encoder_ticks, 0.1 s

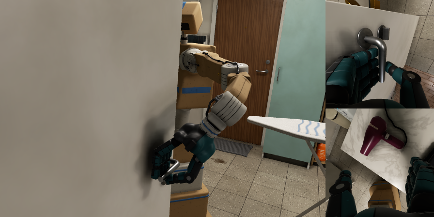R joints 41 22 86 31 -106 120, 651 -247 177, 28 16 -95, -23 -95 -23, 156, tips 0 -96 181, 43 93 184, 14 93 184, -14 93 184, -43 93 184. L joints -8 88 42 -48 77 81, 360 801 222, 53 -27 -80, -58 57 -58, 11, tips 0 23 181, 43 -13 183, 14 -13 183, -14 -13 183, -43 -13 183. Torso joints 554. Camera 597 1483 621, -29 -92 -27, -96 29 5
2510,2294,3026,2400,846,3412,156,0,-96,181,43,93,184,14,93,184,-14,93,184,-43,93,184,1953,3046,2523,1503,2924,2964,11,0,23,181,43,-13,183,14,-13,183,-14,-13,183,-43,-13,183,554

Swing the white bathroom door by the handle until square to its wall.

2510,2293,3025,2399,846,3412,156,0,-96,181,43,93,184,14,93,184,-14,93,184,-43,93,184,1933,3061,2524,1526,2924,2962,12,0,22,179,43,-16,183,14,-16,183,-14,-16,183,-43,-16,183,554
